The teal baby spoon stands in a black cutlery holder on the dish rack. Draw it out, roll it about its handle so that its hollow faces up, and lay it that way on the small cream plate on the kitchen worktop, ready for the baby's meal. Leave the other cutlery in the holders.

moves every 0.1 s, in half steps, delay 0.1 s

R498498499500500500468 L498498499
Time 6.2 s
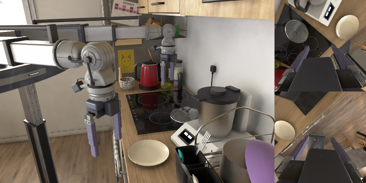C522 R476589369500600500442500419080e453526380 L535589499500600500442500419080e509526501

R506498496500498496500 L501498503500498496500
R514498491498494489500 L504496506496494488500
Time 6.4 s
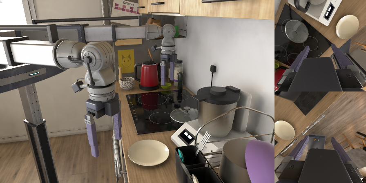C522 R477589369500600500442500418080e454526380 L535589499500600500442500418080e510526501

R528496483495488479500 L509494510495488479500
R538492478492484471500 L513490516494484472500
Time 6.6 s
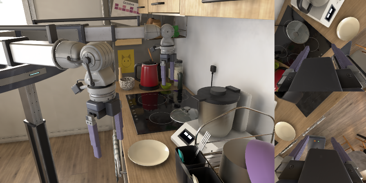C522 R479588368505600499444502417075e453526380 L536589500505600499444502417080e508526502

R545486479491482467500 L514486518491482467500
R546482481492480465500 L515482521492482465500
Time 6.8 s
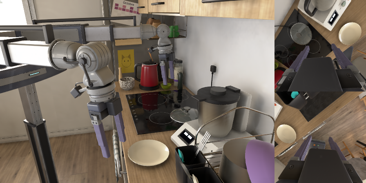C522 R483588366516599497450505414057e451526379 L537588502516599497450505414080e504526504

R545478483491480467500 L514476520491482467500
R544474485491482467500 L513472522491482467500
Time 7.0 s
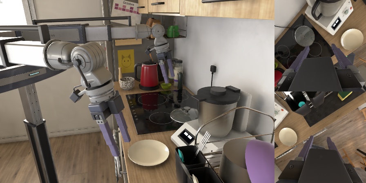C522 R488586364528596496457509410048e449526378 L539586504528596496456509410080e498526507

R543470489492482465500 L511468526492482465500
R542466492492480465500 L509464527492482465500
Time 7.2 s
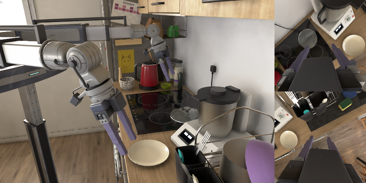C522 R493583363539592495464510407048e447526377 L540583506539592495463510407080e492526509

R538460496492480465500 L506460528492482465500
R537456497492482465500 L504456529491482467500
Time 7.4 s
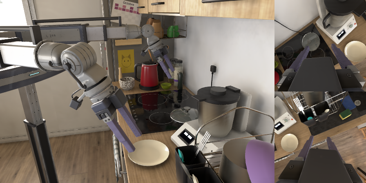C522 R497580362550587496472512405048e444526377 L541580509551586495471512405080e486526512

R534454500494482466500 L501452530491482467500
R531452503493480467500 L498448533492482465500
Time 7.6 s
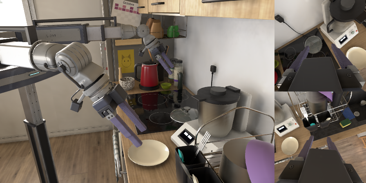C522 R501576362560580497480512403048e442526376 L542576512561579496478512403080e480526513

R528448506491480467500 L495444535492482465500
R524444509492480465500 L491442535492482465500
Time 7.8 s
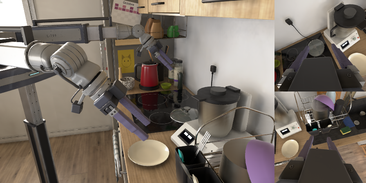C522 R504571362569572500488511401048e440526375 L542571516570571498486511402080e474526515

R519440512492482465500 L486440537491482467500
R516438515494482466500 L483438538491482467500
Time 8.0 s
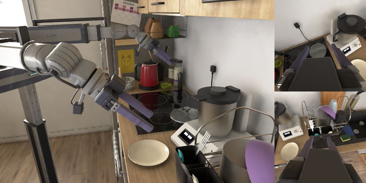C522 R507566364577563503497510401048e437526374 L541565520578562501494509401080e468526517

R511436517494480466500 L479434539492482465500
R508436518491480467500 L474434539492482465500
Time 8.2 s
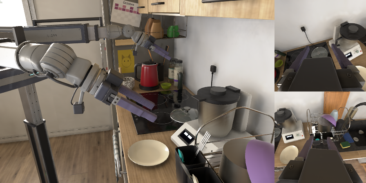C522 R509560365584554507504507400048e435526374 L539559524585553504501506400080e462526518

R504442517493484469500 L474440535493484469500
R501450515495486474500 L477450527494486476500
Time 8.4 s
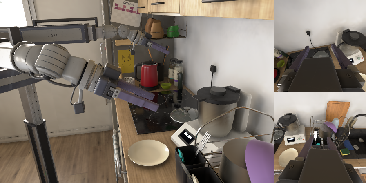C522 R509554367589544512511503401048e433526373 L536553528590543508508503400080e456526519

R498468510498492484500 L485466518498492484500
R499484504498496493500
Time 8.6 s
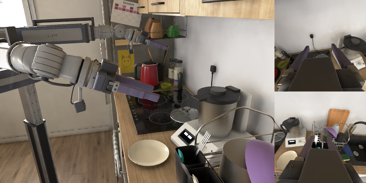C522 R509549369592537515516501401048e431526373 L534548530593536511512500401080e452526520

hold
hold
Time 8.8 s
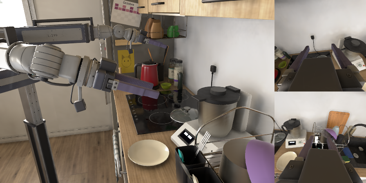C522 R509548369592536516517500401048e430526373 L534547531593534512513500401080e451526520

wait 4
R498498499 L498498499
hold
hold
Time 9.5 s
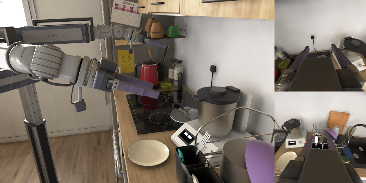C522 R509548369592536516517500401048e430526373 L534547531593534512513500401080e451526520

hold
R498504499 L498504499
R498514499e500516500 L498514499e500516500
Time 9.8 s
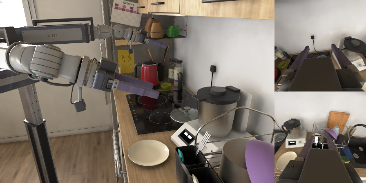C522 R509548369592536516517500401048e430526373 L534547531593534512513500401080e451526520

R498526499e500528500 L498526499e500528500
R498538499e500538500 L498538499e500538500
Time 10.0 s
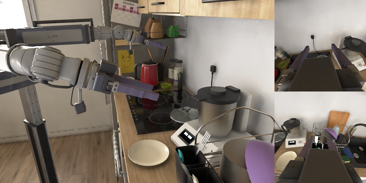C522 R509550369592536516517500401048e430527373 L534549531593534512513500401080e451527520

R499548497e502546501 L500548500e500546500
R501556498e504548500 L500556500e503548499
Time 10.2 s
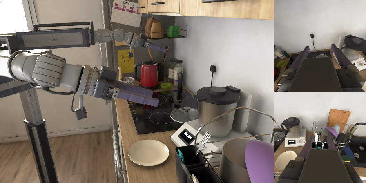C522 R509555369592536516517500401048e430531373 L534554531593534512513500401080e451531520

R500558500e504548500 L500558500e503548499
R500554500e502546501 L498552499e500546500
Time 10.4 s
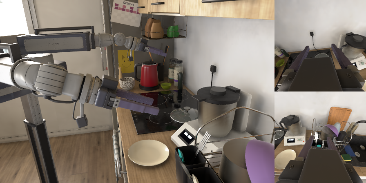C522 R509560369592537515517500401048e431536373 L534560531593535512513500401080e451536520

R498552499e500546500 L498550499e500546500
R498550499e500546500 L498550499e500546500
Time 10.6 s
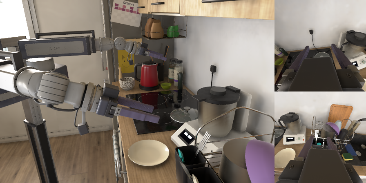C522 R509566369591537516517500401048e431541373 L534565531593536512513500401080e451541520

R498548499e500546500 L498550499e500546500
R498548499e500546500 L498548499e500546500
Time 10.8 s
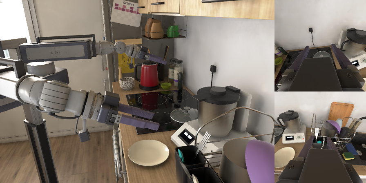C522 R509571369591537516517500401048e431546373 L534570531593536512513500401080e451546520

R498552499e500546500 L498550499e500546500
R498552499e500546500 L500550500e501546498
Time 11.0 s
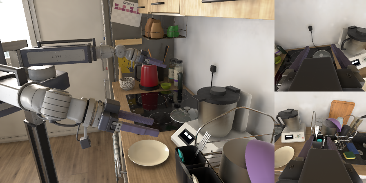C522 R509576369592537515517500401048e431551373 L534575531593535512513500401080e451551520

R500552500e502548501 L500552500e503548499
R500548500e500546500 L498548499e500546500
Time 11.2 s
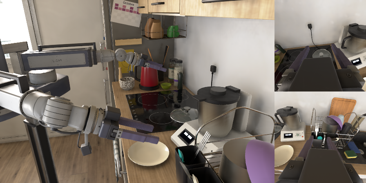C522 R509581369591537515517500401048e431556373 L534580531593536512513500401080e451556520

R498550499e500546500 L498550499e500546500
R498550499e500546500 L498550499e500546500
